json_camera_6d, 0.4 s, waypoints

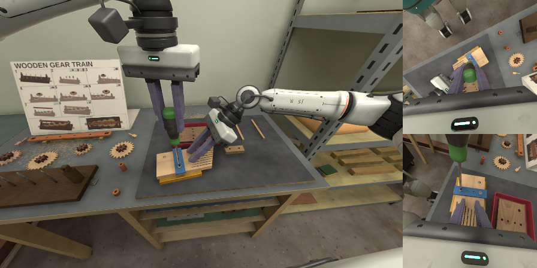R -34 73 471, -64 67 38, -24 -64 73, 30. L -71 -22 330, -1 75 66, -98 -13 14, 31. Base. Camera 425, 0 -76 -65
{"right": {"position": [-0.034, 0.073, 0.471], "rotation": [-0.735, -0.376, -0.564, -0.235, -0.639, 0.733], "gripper": 0.030}, "left": {"position": [-0.071, -0.022, 0.330], "rotation": [-0.191, 0.649, -0.736, -0.982, -0.130, 0.140], "gripper": 0.031}, "base": [0.000, 0.000, 0.000]}

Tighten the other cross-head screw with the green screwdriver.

{"right": {"position": [-0.033, 0.083, 0.479], "rotation": [-0.747, -0.366, -0.556, -0.238, -0.633, 0.736], "gripper": 0.030}, "left": {"position": [-0.070, -0.026, 0.328], "rotation": [0.059, 0.653, -0.755, -0.998, 0.040, -0.044], "gripper": 0.000}, "base": [0.000, 0.000, 0.000]}
